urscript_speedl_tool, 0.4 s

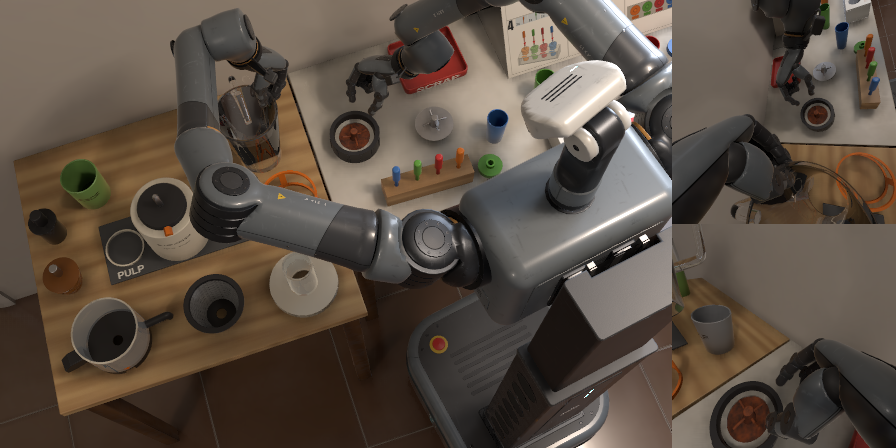R -66 1528 884, -28 89 -37, -67 10 73, 20, tips 17 21 124, 26 72 125, 6 44 75, -13 41 67. L -245 1353 797, -24 91 -34, -52 -41 -75, 0, tips 17 -42 123, 24 -57 124, 6 -57 125, -13 -51 121. Base. Camera 1629, -8 93 37, 100 8 0

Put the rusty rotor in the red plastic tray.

speedl(in_tool([0.027, -0.015, 0.107, 0.00, 0.00, 0.00]), a=5) # right
rq_move(235) # right
set_thumb([-0.002, 0.008, 0.000]) # right
set_index([-0.004, -0.015, 0.000]) # right
set_middle([0.000, 0.000, 0.000]) # right
set_ring([0.000, 0.000, 0.000]) # right
speedl(in_tool([0.000, 0.000, 0.000, 0.00, 0.00, 0.00]), a=5) # left
rq_move(254) # left
set_thumb([0.000, 0.000, 0.000]) # left
set_index([0.000, 0.000, 0.000]) # left
set_middle([0.000, 0.000, 0.000]) # left
set_ring([0.000, 0.000, 0.000]) # left
set_base([0.000, 0.000, 0.002])
